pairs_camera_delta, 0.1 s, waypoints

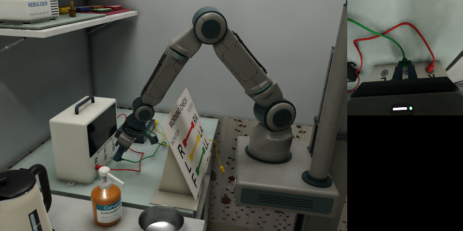R -206 153 1194, -46 78 42, -22 36 -91, 13. Base. Camera 645, 2 -93 -38

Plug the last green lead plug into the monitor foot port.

position x=-1 y=+2 z=-2 rotation rx=-0.2 ry=-0.1 rz=-0.8 grip=-13 | base forward=+0 left=+0 turn_left=+0.0
